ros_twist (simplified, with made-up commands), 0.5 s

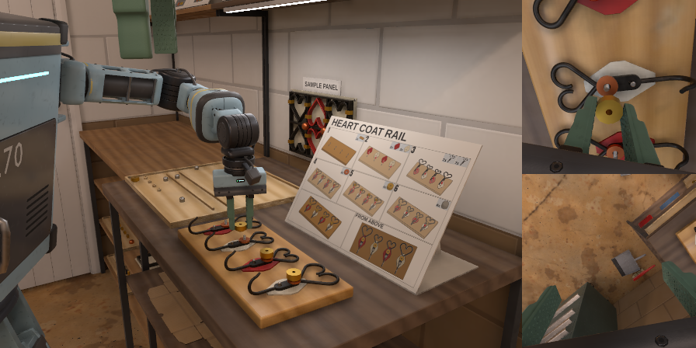R 380 -335 458, 0 0 -100, 0 100 0, 110. L 434 210 68, 0 1 -100, -99 -12 0, 27. Base. Camera 454 -714 457, 3 96 -29, 100 -4 -2

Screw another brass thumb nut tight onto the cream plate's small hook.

right_twist: {linear: {x: 0.000, y: 0.000, z: 0.000}, angular: {x: 0.00, y: 0.00, z: 0.00}}
right_gripper: {position: 0.110}
left_twist: {linear: {x: 0.008, y: -0.013, z: -0.002}, angular: {x: 0.00, y: 0.00, z: 0.00}}
left_gripper: {position: 0.016}
cmd_vel: {linear: {x: 0.000, y: 0.000}, angular: {z: 0.000}}
